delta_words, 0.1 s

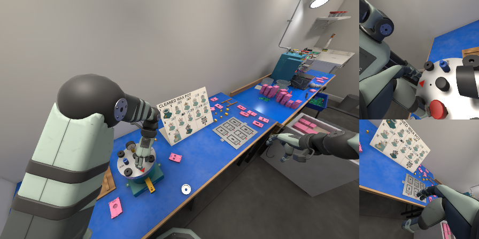R 391 425 273, 1 100 0, -9 0 100, 65, tips 13 1 105, 20 78 106, 6 78 106, -8 34 56. L -167 485 275, -17 98 -2, 9 3 99, 67, tips 1 2 102, 20 -77 105, 5 -78 105, -8 -34 55. Base. Camera 1501, 0 67 74, 100 0 0

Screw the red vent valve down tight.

R left 2 up 1 tipaway 0 open 1t500500500i500500500m500500500r500500499 L left 13 up 2 away 2 ccw 1 close 9t511490502i500500500m500500500r500500499 B500500500
